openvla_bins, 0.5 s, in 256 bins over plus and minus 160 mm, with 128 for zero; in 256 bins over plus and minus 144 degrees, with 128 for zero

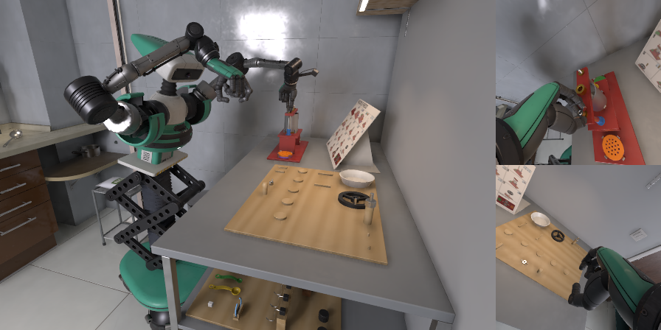R -42 -185 845, 5 94 33, 95 5 -30, 17, tips 17 24 106, 17 70 108, 6 43 74, -10 40 66, -21 39 59. L 206 -276 1351, 0 94 35, 3 35 -94, 14, tips 15 -32 125, 24 -61 126, 7 -60 126, -10 -41 66, -21 -40 60. Base. Camera 447, 0 -94 -35

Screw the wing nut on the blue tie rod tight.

128 128 128 128 128 128 46 128 128 128 128 128 128 128 128 128 128 128 128 128 128 128 128 130 128 128 170 144 0 129 117 124 127 134 126 127 133 126 128 128 126 128 128 127 128 128 128
